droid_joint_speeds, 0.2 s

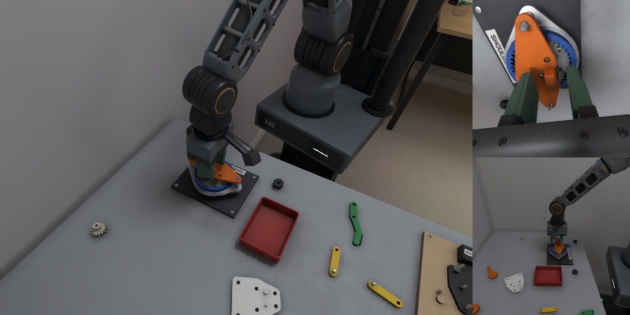R joints 2 21 115 0 44 -104, 464 -13 89, 0 0 -100, 98 22 0, 36. Torso joints 450. Base. Camera 758 279 566, -54 -41 -74, -65 76 5

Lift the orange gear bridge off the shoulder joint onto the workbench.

[0.00, 0.10, 0.01, 0.00, -0.11, 0.00, 0.62, 0.000, 0.000, 0.000, 0.00]
